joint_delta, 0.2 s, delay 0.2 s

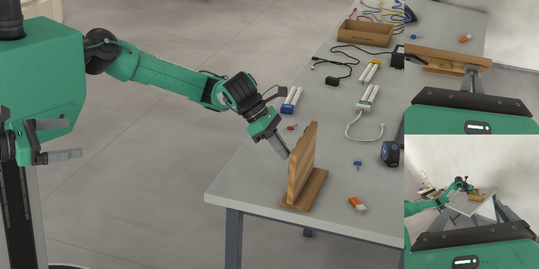R joints 26 17 0 138 -99 77 -4, 459 -98 1153, 35 93 -7, 93 -35 -13, 110. L joints 42 54 -28 112 -144 94 53, 644 427 989, 58 25 -77, 40 -92 1, 6. Torso joints 603. Base. Camera 1593 -782 1825, -64 62 -46, 69 72 1

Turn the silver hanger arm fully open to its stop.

R500500500501500500501500 L487507503519500503512500 B500500500
